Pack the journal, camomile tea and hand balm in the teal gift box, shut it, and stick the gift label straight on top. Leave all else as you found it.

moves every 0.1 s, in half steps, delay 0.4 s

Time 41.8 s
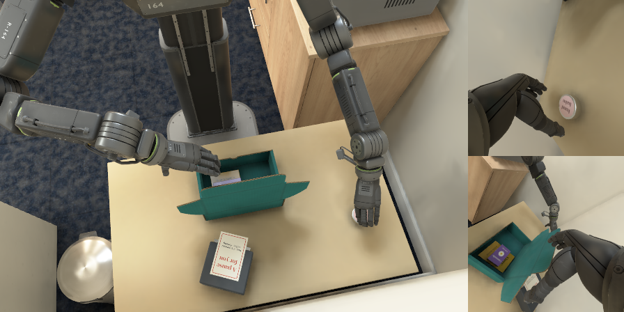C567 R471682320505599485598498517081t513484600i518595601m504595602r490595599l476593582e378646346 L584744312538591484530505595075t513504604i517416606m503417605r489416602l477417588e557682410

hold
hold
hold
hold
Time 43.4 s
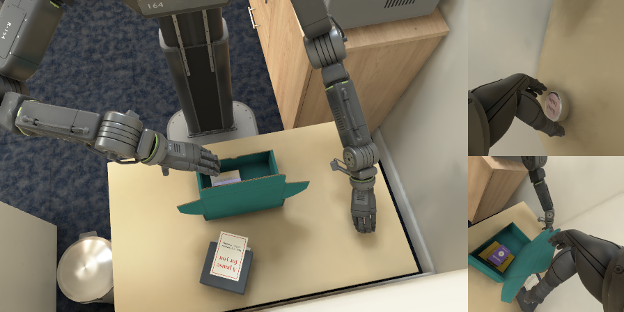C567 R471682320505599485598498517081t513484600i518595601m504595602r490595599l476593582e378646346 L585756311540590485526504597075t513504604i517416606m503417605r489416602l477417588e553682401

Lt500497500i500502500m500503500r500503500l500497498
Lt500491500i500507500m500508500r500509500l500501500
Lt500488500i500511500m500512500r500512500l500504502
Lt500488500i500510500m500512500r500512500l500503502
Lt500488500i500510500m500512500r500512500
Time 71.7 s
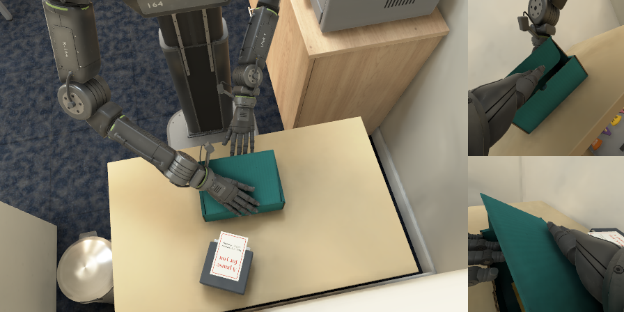C567 R496746331537586534569499428025t547587563i523620581m504629586r485622582l467603571e404683369 L495746365491592462506539592025t547413562i522379581m503372587r486378581l466397572e525682465

R502518501476500493500r500501499 L498504511m499493493
R502518501476500493500r500501500l500499502 L498502513m499493492
R502518501477500492500 L495498528
R503518499477500492500i501500500r501500500l501498502 L494488544m499493492
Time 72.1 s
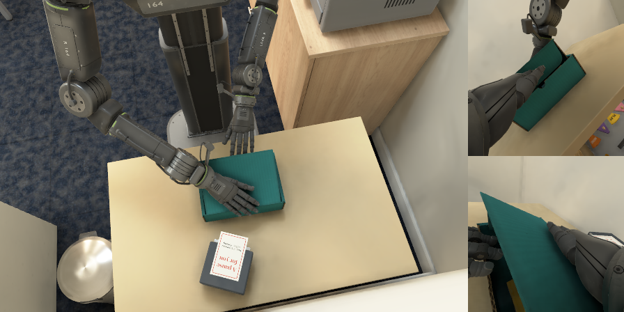C567 R496748330538589524569490429025t547587563i522621581m504629586r485620583l467603572e404684372 L495748367491592462506538592023t547413562i522379581m503374588r486378581l466397572e524682466

R503518499475500490500 L502462540m499493491
R503518499475500490500 L512434525m500497496e561472531
R503518499476500493500l500498502 L525406502m501501502e610478511
R503518499476500493500 L533390486m501502502e628482492
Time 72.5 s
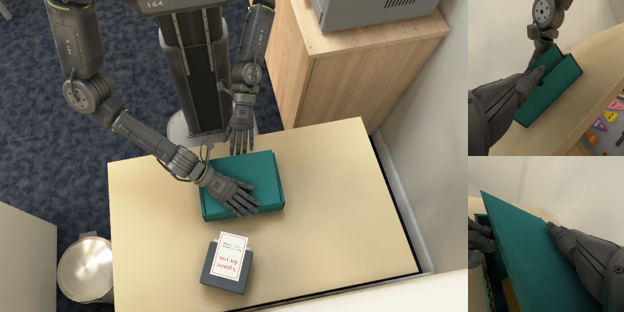C567 R496750329539591512569479431025t547587563i522620582m504629586r485621582l466604571e404686375 L495748369491592463506538592024t547413562i522379581m503373588r486378581l466397572e521680468

R501518498477500494500 L531394475m501502502e615486479
R502518497477500494500l500499501 L525410473m500502503e590492474
R502518497477500494500 L513442480m500502502
R502518497477500494500l500499500 L508470488
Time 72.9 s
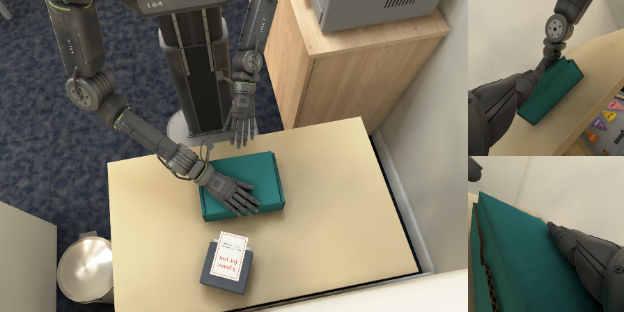C567 R496752327542591498568467435025t547587563i523620582m504629586r486621582l467603572e405688378 L496740374491592462506538592027t547413562i522379581m503368582r486378581l466397572e527676474

R501514498484500494500l500499500
R500508500l500499500 L501496498
R496498502l500500499
R489484505499500497500l500500498
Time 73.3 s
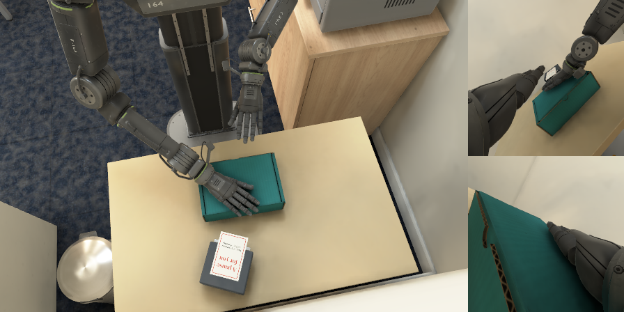C567 R496754326544589486567457440025t547587563i523620582m504629586r486621582l467603573e407689380 L500725370491592463506538592025t547413562i522379581m504370585r486378581l466397572e543674470

R468474508499500502500l501501497
R447466510500502507500l500502496
R426464513503502514500l500502497
R413464514503502517500
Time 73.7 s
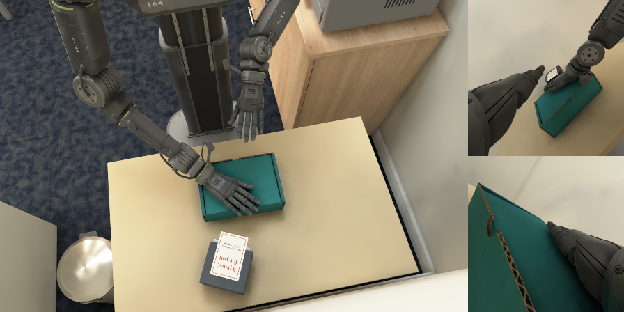C567 R496754325544588481568453443025t547587563i523620582m504629586r486621582l466602574e408689381 L501723370491592462506538592025t547413562i522379581m504371585r486378581l466397572e544674470

R406464514505502521500
R405466516504502522500
R403470515505502525500
R405474516507502526500
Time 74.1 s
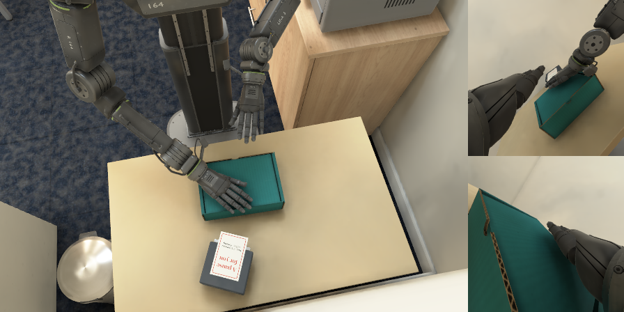C567 R490750327541589481569456442025t547587563i523620582m504629586r486621582l467602574e401690387 L501723369491592462506538592025t547413562i522379581m504371585r486378581l466397572e544674470

R413478514506502523500
R425482512505502521500
R448488509
hold
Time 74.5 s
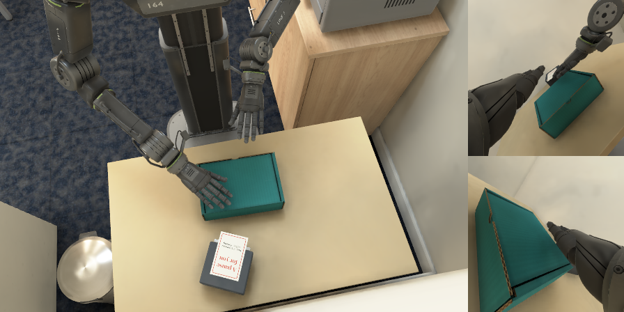C567 R474745329530594483573466441025t547587563i523620582m504629586r486621582l467601574e390689395 L501723369491592462506538592025t547413562i522379581m504371585r486378581l466397572e544674470

hold
hold
hold
hold
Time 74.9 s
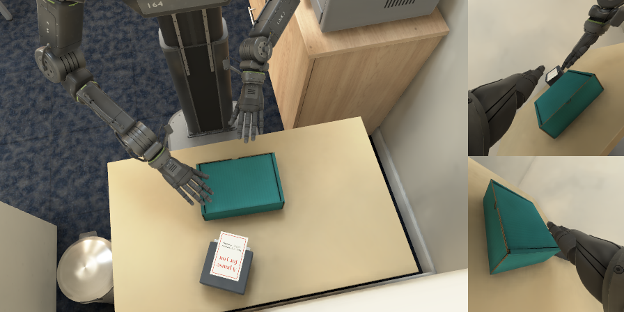C567 R461742331518597486576477439025t547587563i523620582m504629586r486621582l467601574e381685398 L501723369491592462506538592025t547413562i522379581m504371585r486378581l466397572e544674470

L499502494499500502500
L495508479496500502500e502514479
L490516454491500503500e503530456
L482524426485500504500e505544428
L478528396479502505500e505554400
L476528371477504506500e508558373
